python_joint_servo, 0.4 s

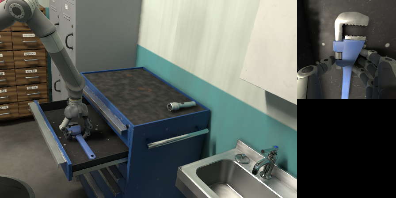R joints 91 53 18 106 -46 29 -8, 174 -513 789, -1 -4 -100, 71 -70 2, 68, tips 0 -45 175, 30 46 178, 0 46 178, -30 29 179. Torso joints 816. Camera -962 -1060 1603, 89 16 -42, 22 -97 11
arm.servo_j([1.593, 0.925, 0.306, 1.851, -0.797, 0.500, -0.143])
arm.gripper.move(0.068)
arm.move_thumb(0.000, -0.045, 0.175)
arm.move_index(0.030, 0.046, 0.178)
arm.move_middle(0.000, 0.046, 0.178)
arm.move_ring(-0.030, 0.029, 0.179)
torso.move(0.816)

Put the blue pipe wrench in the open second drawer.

arm.servo_j([1.584, 0.930, 0.297, 1.851, -0.799, 0.489, -0.132])
arm.gripper.move(0.053)
arm.move_thumb(0.000, -0.015, 0.168)
arm.move_index(0.030, 0.032, 0.176)
arm.move_middle(0.000, 0.033, 0.177)
arm.move_ring(-0.030, 0.007, 0.172)
